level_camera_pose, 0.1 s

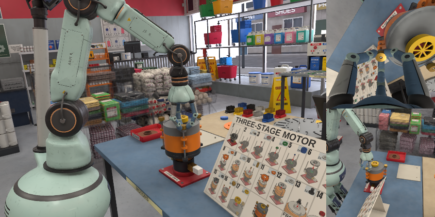R 49 287 898, 0 100 0, 69 0 72, 19, tips 0 -17 146, 16 8 146, -14 10 146. Base. Camera 1327, -2 24 97, 100 8 0
R512572474500600500569500572019t500500500i500500500m500500500 B500500500

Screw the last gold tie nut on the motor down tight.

R512572474500600500595500531004t500522487i472486481m527481480
